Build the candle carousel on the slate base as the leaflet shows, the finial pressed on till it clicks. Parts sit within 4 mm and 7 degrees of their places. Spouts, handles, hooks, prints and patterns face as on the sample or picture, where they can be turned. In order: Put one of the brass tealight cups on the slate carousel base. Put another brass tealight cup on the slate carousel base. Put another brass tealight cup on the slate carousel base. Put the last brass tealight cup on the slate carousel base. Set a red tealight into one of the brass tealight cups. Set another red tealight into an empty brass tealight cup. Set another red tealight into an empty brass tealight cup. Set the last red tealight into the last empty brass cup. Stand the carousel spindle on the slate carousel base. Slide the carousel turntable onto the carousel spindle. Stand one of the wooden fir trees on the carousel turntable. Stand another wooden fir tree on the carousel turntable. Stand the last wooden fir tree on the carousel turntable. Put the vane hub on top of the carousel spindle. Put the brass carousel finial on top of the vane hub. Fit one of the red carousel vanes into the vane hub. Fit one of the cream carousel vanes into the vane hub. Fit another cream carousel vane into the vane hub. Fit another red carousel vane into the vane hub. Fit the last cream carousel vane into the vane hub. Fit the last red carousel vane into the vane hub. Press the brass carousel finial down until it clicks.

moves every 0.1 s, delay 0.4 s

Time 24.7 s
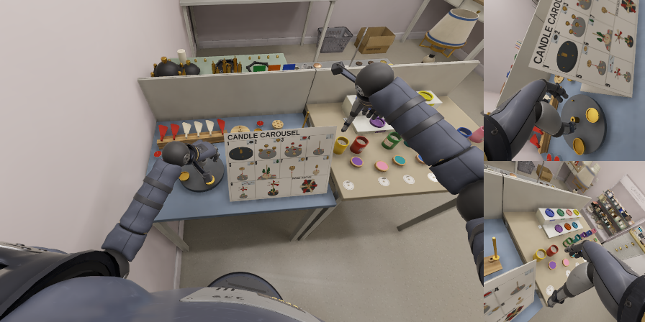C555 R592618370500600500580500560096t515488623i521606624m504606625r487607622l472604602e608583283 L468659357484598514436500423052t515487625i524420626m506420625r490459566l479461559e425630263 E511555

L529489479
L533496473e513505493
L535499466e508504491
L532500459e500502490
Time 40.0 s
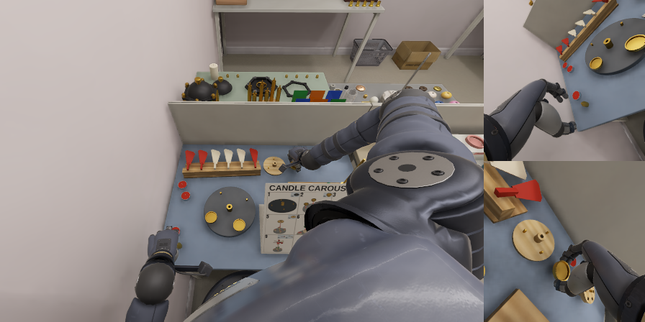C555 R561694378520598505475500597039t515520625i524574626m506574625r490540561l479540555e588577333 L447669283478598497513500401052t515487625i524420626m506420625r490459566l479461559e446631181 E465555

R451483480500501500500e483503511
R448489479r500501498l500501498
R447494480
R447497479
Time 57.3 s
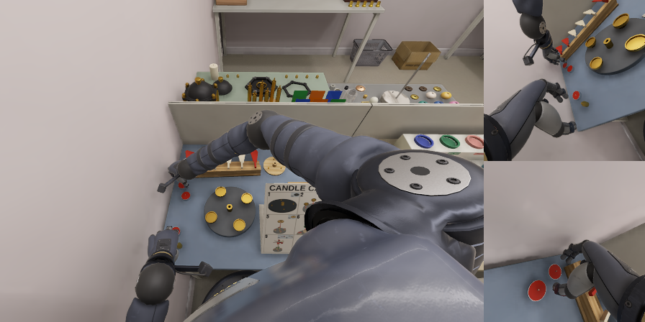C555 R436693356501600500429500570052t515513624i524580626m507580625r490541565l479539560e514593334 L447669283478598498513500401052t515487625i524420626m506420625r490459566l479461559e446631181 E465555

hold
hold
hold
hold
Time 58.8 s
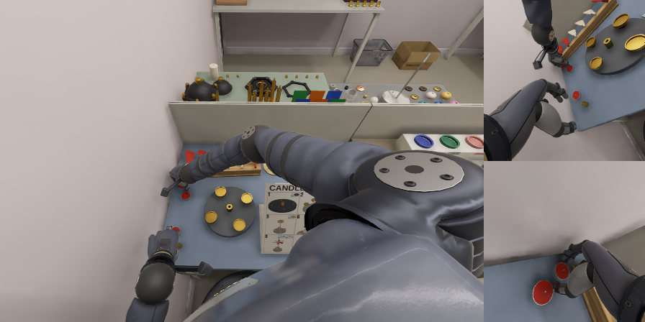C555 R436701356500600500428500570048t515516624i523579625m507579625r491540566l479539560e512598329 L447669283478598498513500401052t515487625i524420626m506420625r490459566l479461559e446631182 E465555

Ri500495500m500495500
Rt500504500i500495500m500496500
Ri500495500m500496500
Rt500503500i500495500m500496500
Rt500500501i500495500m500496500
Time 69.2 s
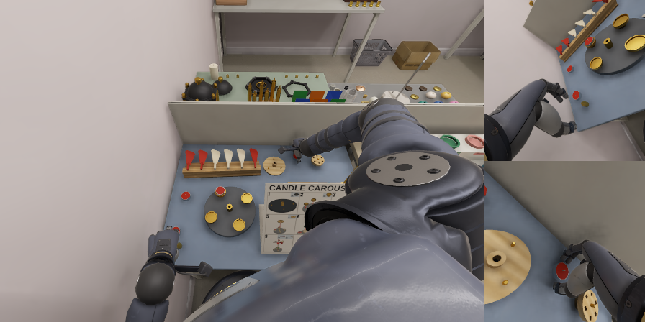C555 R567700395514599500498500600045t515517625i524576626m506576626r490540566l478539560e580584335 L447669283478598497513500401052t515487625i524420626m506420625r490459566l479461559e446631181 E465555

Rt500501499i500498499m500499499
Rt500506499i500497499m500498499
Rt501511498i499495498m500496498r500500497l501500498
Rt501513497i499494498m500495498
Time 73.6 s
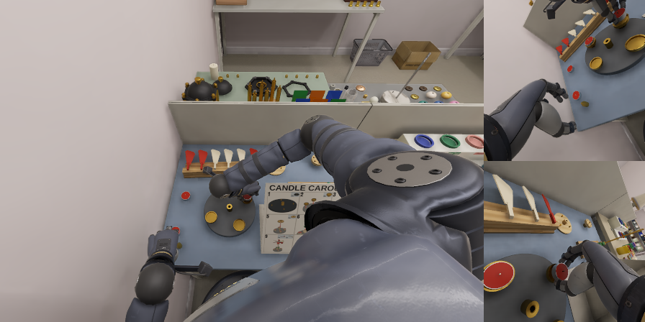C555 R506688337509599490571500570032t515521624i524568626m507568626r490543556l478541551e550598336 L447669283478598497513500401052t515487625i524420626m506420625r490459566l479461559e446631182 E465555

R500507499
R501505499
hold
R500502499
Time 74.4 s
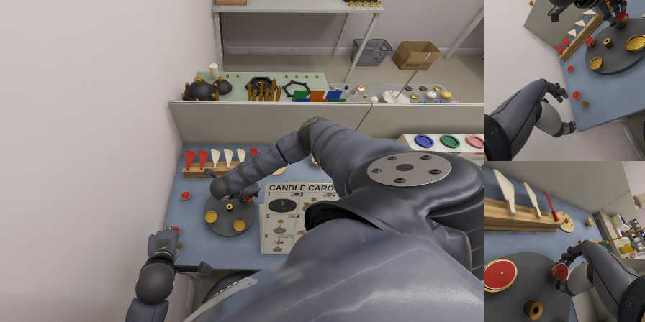C555 R506690338509599491571500570032t515521624i524568626m507568626r490543556l478541551e548599336 L447669283478598498513500401052t515487625i524420626m506420625r490459566l479461559e446631182 E465555

Rt500499500i500501500m500501500l500499500 L498498500502497489500
R500500499t500498500i500502500m500502500l500499500 L498499500502497488500
R500494499t500497500i500504500m500504500 L498500500501497489500
R500486500t500496500i500505500m500505500 L498501500501498491500
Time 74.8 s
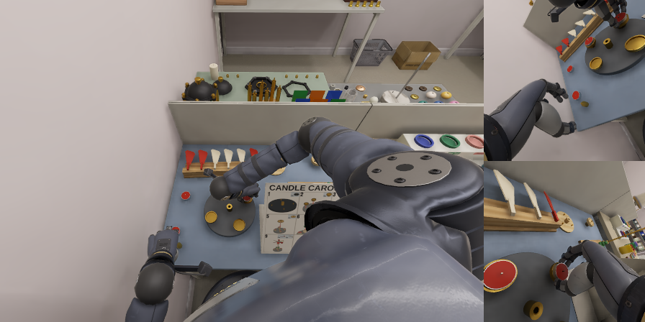C555 R506690338509599491571500570032t515521624i524568626m507568626r490543556l478541551e548599336 L447669283480598497513500401052t515487625i524420626m506420625r490459566l479461559e446631182 E465555

R495483501500498500500t500494500i500509500m500509500r500498504l500500503
R489484501500496500500t500497500m500506500r500499503l501499503
R482488501500492500500r500498506l501499506
R477491501501488501500r500499504l501500503
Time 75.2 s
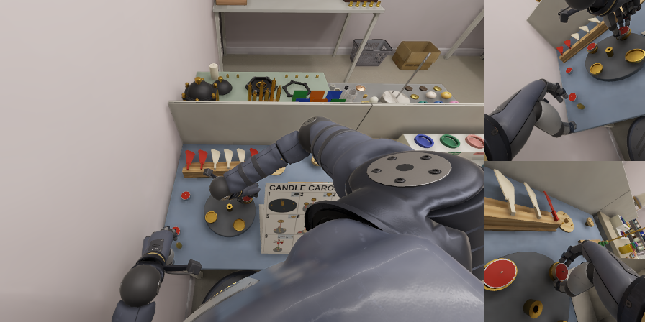C555 R506689337509599490571500570038t515518625i524571626m507572626r490543556l478541551e549598337 L447669283497600499518500402052t515487625i524420626m506420625r490459566l479461559e444630180 E465555

R472494502501484501500r500500504l500500503e482495503
R468495503501481502500r500500502e479494503
R466496503501481502500r500500502l500500502e480495502
R467497502501481502500r500500502e481497501
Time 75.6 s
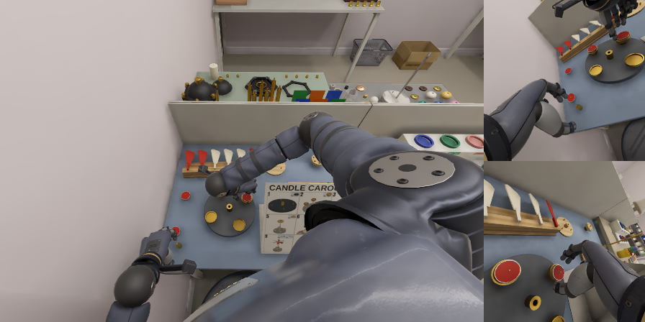C555 R500683338509599491565500576050t515514625i524579626m507579626r490541561l478540556e546596338 L447669283500600500518500402052t515487625i524420626m506420625r490459566l479461559e443630180 E465555

R466499502501481502500r500500502l501500501e481496501
R466499502501481502500
R466499503501481502500r500499501
R467500503500481502500l500499501
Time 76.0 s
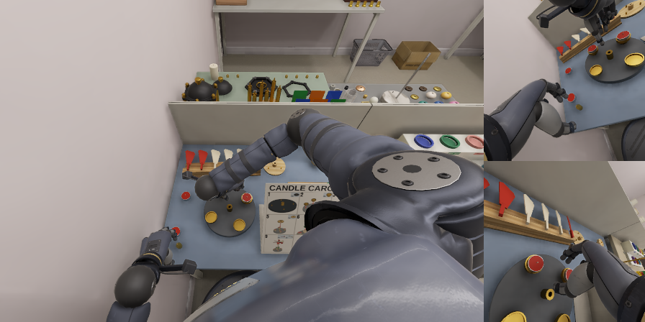C555 R488681339509599495545501589050t515514625i524579626m507579626r490541564l478540558e540594339 L447669283500600500518500402052t515487625i524420626m506420625r490459566l479461559e443630180 E465555

R467501502500481502500
R467502502500481503500
R467503503500481503500e485495499
R467505503500481502500e483495498
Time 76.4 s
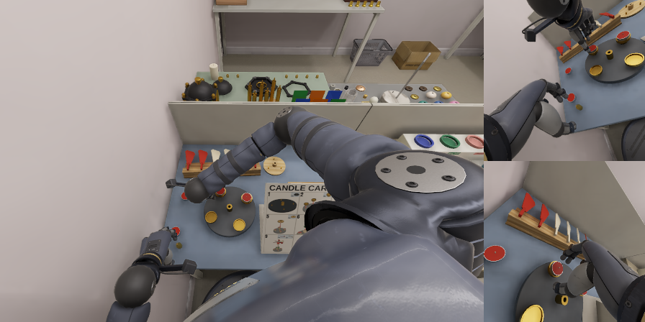C555 R472681340507600499515500599050t515514625i524579626m507579626r490540566l479540559e530592339 L447669283500600500518500402052t515487625i524420626m506420625r490459566l479461559e443630180 E465555

R467507503500480502500e484497497
R469510502500481502500
R472514502499482502500
R476518501499483502500
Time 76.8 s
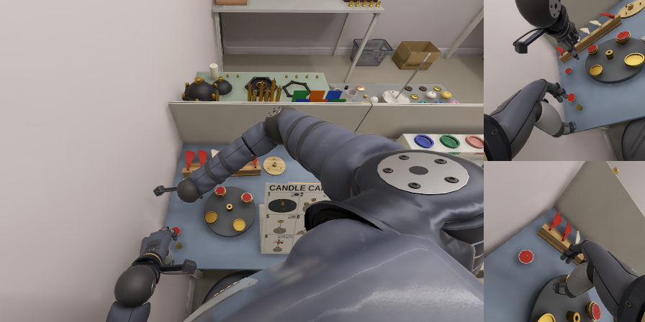C555 R457682342504600500486500599050t515514625i524579626m507579626r490540566l478539560e523591338 L447669283500600500518500402052t515487625i524420626m506420625r490459566l479461559e443630180 E465555

R485519501500486502500
R493518501500491502500
R498511501500496501500
hold
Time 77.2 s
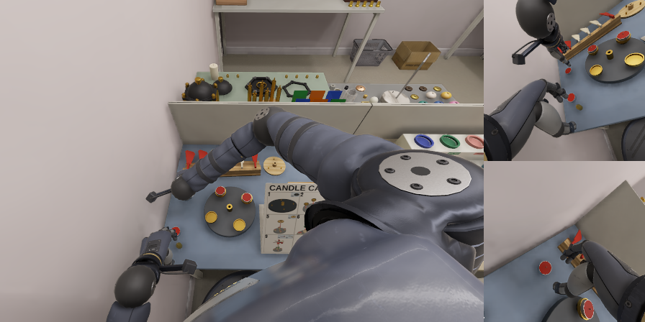C555 R444687343502600500459501591050t515514625i524579626m507579626r490540566l478539560e517592335 L447669283500600500518500402052t515487625i524420626m506420625r490459566l479461559e443630180 E465555

hold
hold
hold
hold
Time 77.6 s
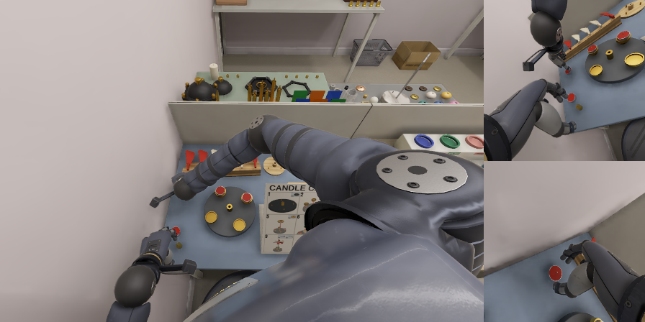C555 R441693343501600500449500586050t515514625i524579626m507579626r490540566l478539560e516595333 L447669283500600500518500402052t515487625i524420626m506420625r490459566l479461559e443630180 E465555

hold
R500508499
R500515499e494507493
R499518499e493508491
R499516500
R500510500
hold
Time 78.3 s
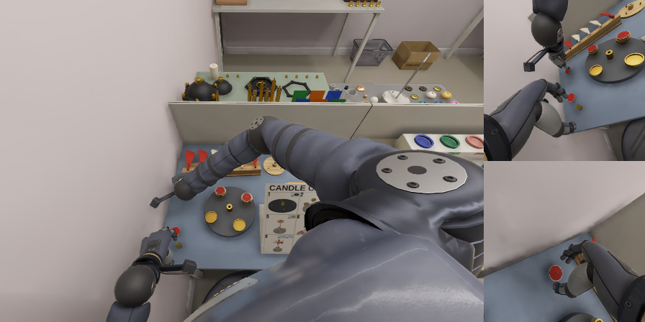C555 R441694343500600500449500586050t515514625i524579626m507579626r490540566l478539560e516596333 L447669283500600500518500402052t515487625i524420626m506420625r490459566l479461559e443630180 E465555

hold
hold
Rt500505500i500494500m500494500
hold
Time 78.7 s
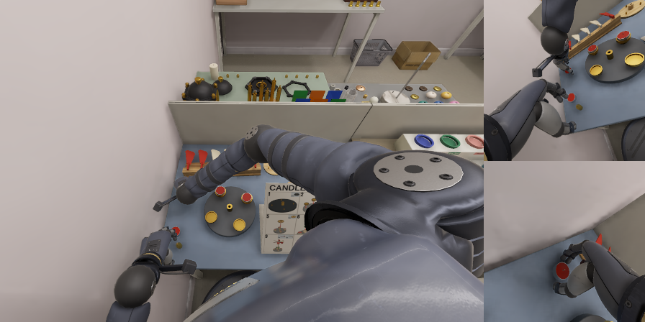C555 R441700343501600500449500586050t515514625i524579626m507579626r490540566l478539560e514599329 L447669283500600500518500402052t515487625i524420626m506420625r490459566l479461559e443630180 E465555

Rt500505500i500494500m500494500
Rt500505500i500493500m500494500
Rt500505500i500493500m500494500
Rt500505500i500493500m500494500
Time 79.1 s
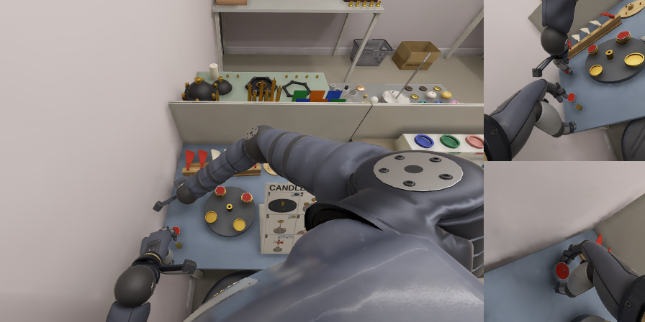C555 R441700343500600500449500586042t515518625i524575626m507574626r490540566l478539560e514599329 L447669283500600500518500402052t515487625i524420626m506420625r490459566l479461559e443630180 E465555

Rt500503499i500498499m500498499
Rt500508498i499497499m500497498r500500499l500500499
Rt501513497i499495498m499495497r500500497l501500497
Rt501514497i499494498
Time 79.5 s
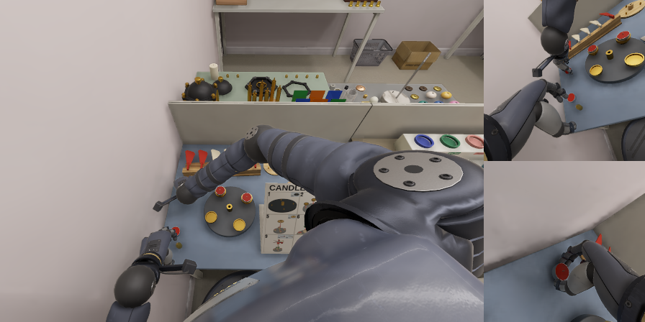C555 R441700343500600500449500586033t515520625i524568626m507569626r490540566l478539560e514599329 L447669283500600500518500402052t515487625i524420626m506420625r490459566l479461559e443630180 E465555

R501494499m500494498r500500497l501501497
R501483499t501512498r500500497l501501497
R504471499500502500500r500500497
R509462496500505500500i499494499r500500497l500500498e513479519
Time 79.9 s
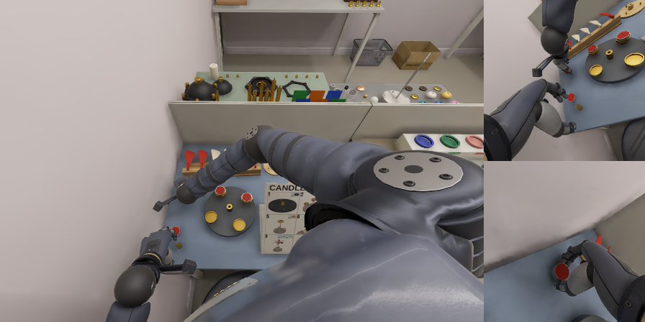C555 R441700343500600500449500586032t515522624i524568625m506569625r490540564l479539558e514599329 L447669283500600500518500402052t515487625i524420626m506420625r490459566l479461559e443630180 E465555

R516460490499506500500e517477520
R524463486499506500500r500501497l500500498e521480518
R533470481500507500500e524487514
R540477477500508500500e526493510
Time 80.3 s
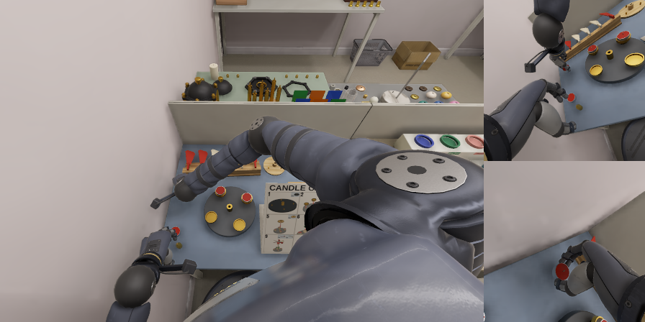C555 R443689342500600501452500588032t515522624i524568625m507569625r490540560l479540554e518593335 L447669283500600500518500402052t515487625i524420626m506420625r490459566l479461559e443630180 E465555

R544485474500507500500r499501499l500501499e528498507
R547492473499507499500e528503503
R548498473499508499500e527507500
R548501473500508500500r500501499l500501499e525509497
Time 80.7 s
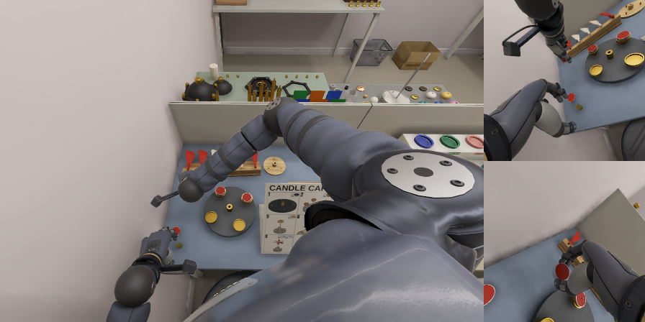C555 R454677336500600501460499592032t515522624i524568625m507569625r491541558l479540553e525587341 L447669283500600500518500402052t515487625i524420626m506420625r490459566l479461559e443630180 E465555

R547504472500506500500e525510496
R547507472e525510494
R543511475e523511493
R537516479e518512492
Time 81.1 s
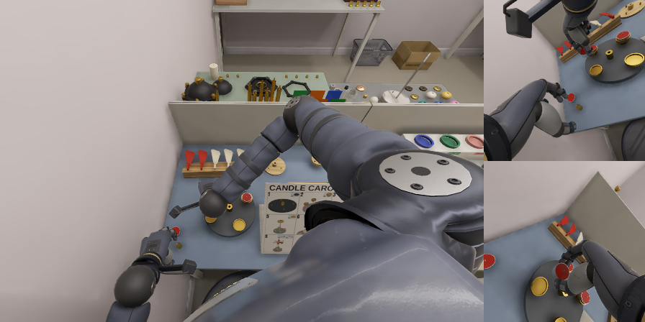C555 R476674323499600500472500596032t515522624i524568625m507569625r490541557l478541552e540589342 L447669283500600500518500402052t515487625i524420626m506420625r490459566l479461559e443630180 E465555

R527520484e511513491
R516521490e508513491
R507517496e506511492
R502508499e504506496 L500500500
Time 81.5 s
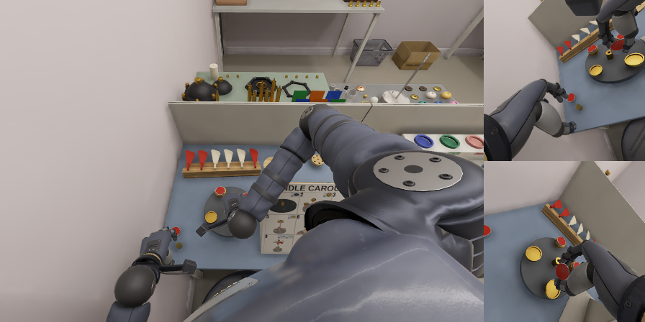C555 R494678312500600500474500597032t515522624i524568625m507569625r490542556l478542551e550593339 L447669283500600500518500402052t515487625i524420626m506420625r490459566l479461559e443630180 E465555

hold
hold
hold
R500500500
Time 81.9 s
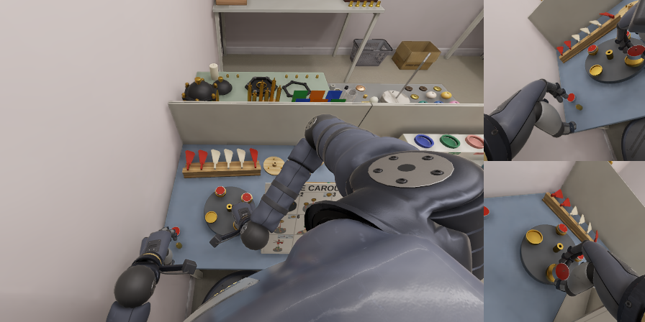C555 R499685309500600500474500597032t515522624i524568625m507569625r490542556l478542551e553597336 L447669283500600500518500402052t515487625i524420626m506420625r490459566l479461559e443630180 E465555

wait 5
R499503501499500500500
R498507502
R499507502499500501500
R499506500499500501500
R500504500
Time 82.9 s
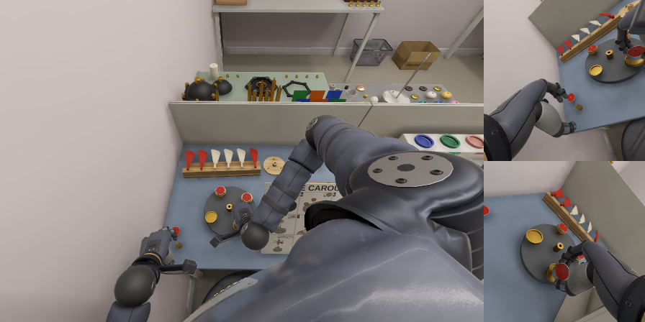C555 R499685309500600500474500597032t515522624i524568625m507569625r490542556l478542551e553597336 L447669283500600500518500402052t515487625i524420626m506420625r490459566l479461559e443630180 E465555

R499503500
R500503500
R500503500
R500505500
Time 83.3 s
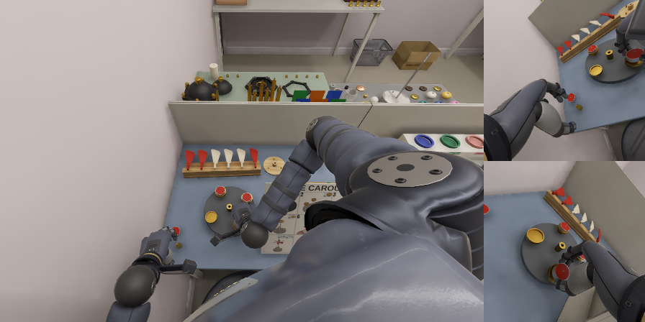C555 R498688310499600498474501597032t515522624i524568625m507569625r490542556l478542551e553598336 L447669283500600500518500402052t515487625i524420626m506420625r490459566l479461559e443630180 E465555

R500507500
R500505500
R500502499t500512497m500495499r500501499
hold
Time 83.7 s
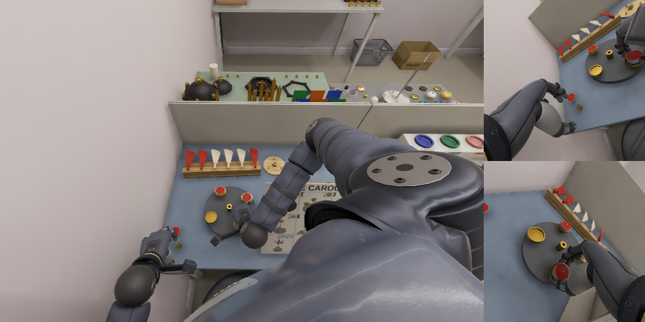C555 R498689310499600498474502597032t515522624i524568625m507569625r490542556l478542551e553599336 L447669283500600500518500402052t515487625i524420626m506420625r490459566l479461559e443630180 E465555

hold
R501502499499500500500t500506499i500497499m500498500 L498495504t500497500i499502500m500502500
Rt501500500i500500501m500499500 L496492508500499500500t500492499i499505499m500504499r500500498l500500499
Rt500498500i500502500m500501500 L493501515t500497500i500502500m500502500r500501500l500501500
